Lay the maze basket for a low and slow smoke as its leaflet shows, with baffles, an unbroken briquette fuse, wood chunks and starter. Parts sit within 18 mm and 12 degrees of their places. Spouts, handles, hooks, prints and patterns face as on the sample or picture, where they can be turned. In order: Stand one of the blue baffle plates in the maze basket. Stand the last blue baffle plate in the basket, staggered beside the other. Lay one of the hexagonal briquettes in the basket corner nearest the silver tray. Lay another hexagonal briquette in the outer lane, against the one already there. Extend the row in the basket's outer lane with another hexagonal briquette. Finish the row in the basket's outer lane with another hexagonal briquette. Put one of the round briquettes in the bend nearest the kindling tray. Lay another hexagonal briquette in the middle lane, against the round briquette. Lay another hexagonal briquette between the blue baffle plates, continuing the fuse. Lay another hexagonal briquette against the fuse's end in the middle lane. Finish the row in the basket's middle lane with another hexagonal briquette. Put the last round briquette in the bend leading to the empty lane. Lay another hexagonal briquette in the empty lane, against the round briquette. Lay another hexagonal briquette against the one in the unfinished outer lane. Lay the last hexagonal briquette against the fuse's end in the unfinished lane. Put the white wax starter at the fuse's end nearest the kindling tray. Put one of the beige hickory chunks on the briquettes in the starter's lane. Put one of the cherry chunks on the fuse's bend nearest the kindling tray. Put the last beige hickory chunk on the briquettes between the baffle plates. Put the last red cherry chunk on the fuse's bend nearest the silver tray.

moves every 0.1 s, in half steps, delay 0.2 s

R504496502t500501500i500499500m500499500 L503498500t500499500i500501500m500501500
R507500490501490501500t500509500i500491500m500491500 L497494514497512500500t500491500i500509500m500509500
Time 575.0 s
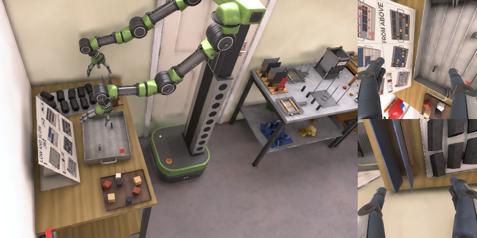C549 R415833622500600500405500469126t500425646i512574647m488574647e476747640 L430823506455588485583548527126t500575645i512426647m488426647e523760537

R509504472504474504500t500512500i500488500m500488500 L486486535493528501500t500488500i500512500m500512500
R517510451505450509500t500511500i500489500m500489500 L473476567487554504500t500489500i500511500m500511500
R524514436505428514500t500510499i500490499m500490499 L461468595484578507500t500489500i500511500m500511500
R538512444501418516500t500511500i500489500m500489500 L461464609481588507500t500489500i500511500m500511500
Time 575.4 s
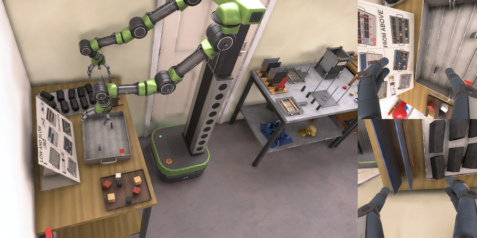C549 R415834620499600501408499461112t500435646i512564647m488564647e476747639 L428822509453587487585549519113t500566646i512436647m488436647e523760538

R552508467497420514500t500511500i500489500m500489500 L468464608482586504500t500489500i500511500m500511500
R561502492493426513500t500512500i500488500m500488500 L476466603480580502500t500489500i500511500m500511500
R576496519487428510500t500511500i500489500m500489500 L483468601480580500500t500489500i500511500m500511500
R594490543481426507500t500511500i500489500m500489500 L489468607477586497500t500489500i500511500m500511500
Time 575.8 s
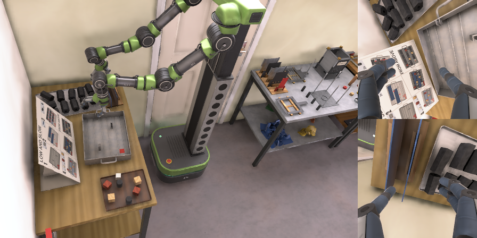C549 R419836612492600500429494429090t500446646i512553647m488553647e489758634 L422817524448585501583551479090t500554646i512447647m488447647e522761545

R610484566479424504500t500506500i500495500m500495500 L496466612473592495500t500489500i500511500m500511500
R624480581477422499500t500501500i500499500m500499500 L506464616470598492500t500489500i500512500m500512500
R634478585479422495500t500505499i500496499m500496499 L516462618466602488500t500488500i500512500m500512500
R639480583483426494500t500518497i500486498m500486498 L523460614461604485500t500488500i500512500m500512500
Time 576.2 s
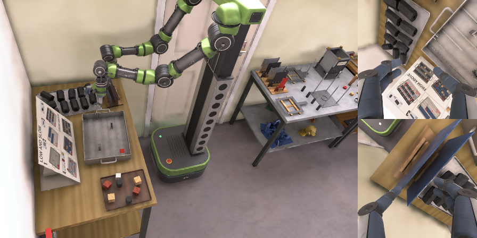C549 R435835618491598484469482406066t500458646i512541647m488541647e511775644 L419812544454588515559543432062t500540646i512461647m488461647e521761552

R642484574492430494500t500502500i500498500m500498500 L530458607458604482500t500487500i500513500m500513500
R647488564499434496500i500501501m500501501 L537456597455602479500t500487500i500513500m500513500
R651490557504438499500t500492501i500505501m500505501 L542452587451598478500
R653492553507440502500 L545448576448594478500t500491497i500507498m500507498
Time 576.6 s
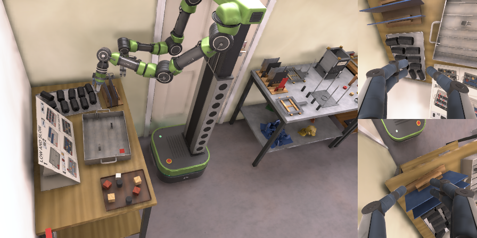C549 R457832631502597474509474404051t500467645i512534646m488534646e536784657 L423805562472594517512521403033t500525646i512475647m488475647e522762561

R653494550508444503500 L544450566451586478500t500497500i500503500m500503500
R650494548510446504500 L538456549457568481500t500493497i500506498m500506498
R638494543508450506500 L528466532468548486500t500485494i500512496m500512496
R611494535507460504500 L517480517480528491500t500499500i500501500m500501500
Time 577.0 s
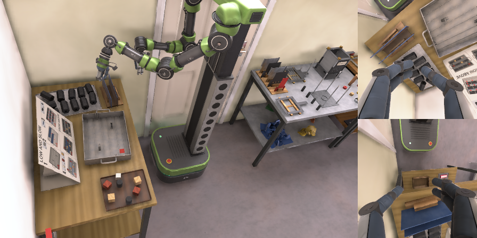C549 R482831640509598480540478411060t500461645i512538647m488538647e560784666 L430798575490599500463496407016t500516645i512483646m488483646e524763570

R579496525504472502500 L508490506t500495499i500504499m500504499
R545498512503484500500 Lt500508504i500495503m500495503
hold
hold
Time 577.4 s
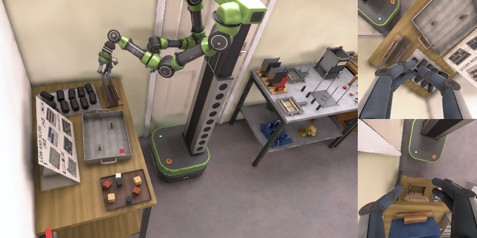C549 R499830646511598486559482421060t500461645i512538647m488538647e580778677 L433794578494599489448488416003t500509643i512489645m488489645e525763574

hold
hold
hold
hold
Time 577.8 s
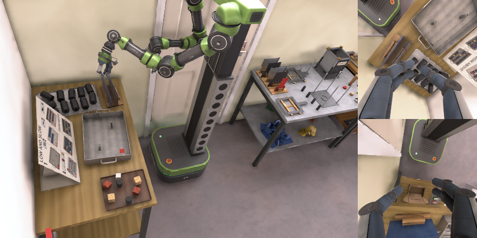C549 R500831646511598486561482422060t500461645i512538647m488538647e582777679 L432794577494599490447488416012t500515645i512486647m488486647e525763574

R504498499 L504498499
R504498499 L506498497
hold
R504498499
hold
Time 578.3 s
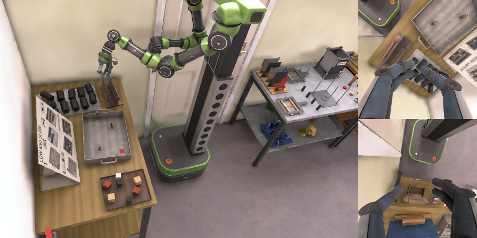C549 R501830646511598486561482422060t500461645i512538647m488538647e583777679 L433794578494599490447488416012t500515645i512486647m488486647e525763574

hold
hold
B500502498
B499509490
B498520477
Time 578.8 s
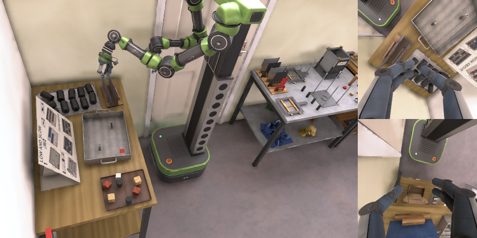C549 R501830646511598486561482422060t500461645i512538647m488538647e583777679 L433794577494599490447488416012t500515645i512486647m488486647e525763574

L506498494 B497531464
L507498490501500501500 B496541452
B496550442
B496558434
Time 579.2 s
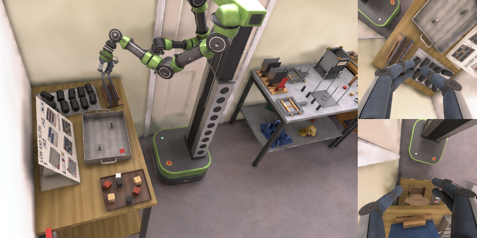C549 R507831644510598485554482418060t500461645i512538647m488538647e590777672 L434795582494599490441488420012t500515645i512486647m488486647e526763571

B496562429
B496564426
B497563426
B497561429
